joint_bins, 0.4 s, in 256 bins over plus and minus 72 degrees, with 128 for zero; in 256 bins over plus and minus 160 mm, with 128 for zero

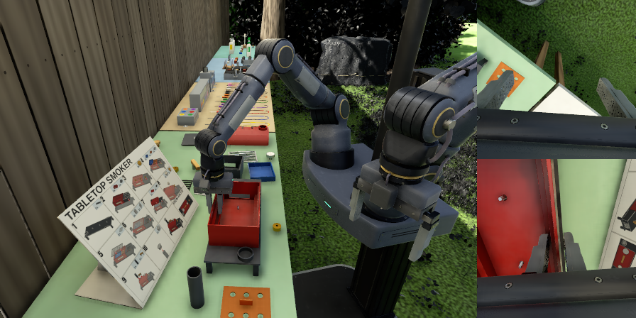R joints -31 60 -14 79 -7 51 136, 523 -1 97, -1 1 -100, 95 -31 -1, 19. L joints -2 -14 -23 114 -25 73 6, 273 390 298, 0 0 -100, -34 94 0, 110. Torso joints 574. Base. Camera 618 729 675, -20 -85 -48, -97 23 -1

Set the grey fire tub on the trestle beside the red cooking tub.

127 123 128 128 128 133 127 44 128 128 128 128 128 128 128 255 128 128 128 128
